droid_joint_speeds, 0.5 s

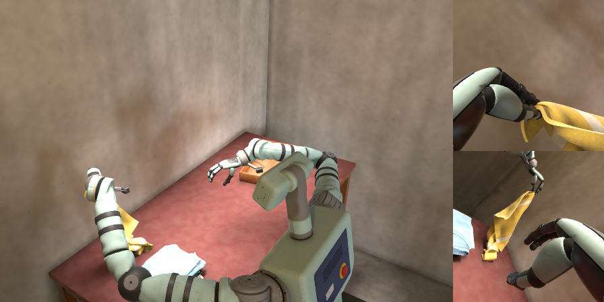R joints 52 84 -19 119 116 -46 6, 512 -191 271, 31 39 -87, 53 68 50, 50, tips 13 8 104, 18 71 105, 4 71 105. L joints 91 51 -31 69 83 -63 22, 743 188 384, 52 -22 -83, -74 37 -56, 0, tips 10 -30 106, 18 -42 106, 3 -42 106. Torso joints 178. Base. Camera -281 845 1151, 51 -70 -50, -82 -58 -2

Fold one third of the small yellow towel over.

[0.00, 0.00, 0.00, 0.00, 0.00, 0.00, 0.00, 0.38, 0.000, 0.000, 0.000, 0.000, 0.000, 0.000, 0.000, 0.000, 0.000, 0.37, -0.12, -0.07, -0.19, -0.08, -0.25, 0.32, 1.00, 0.000, 0.000, 0.000, 0.000, 0.000, 0.000, 0.000, 0.000, 0.000, 0.000, 0.000, 0.000, 0.000]
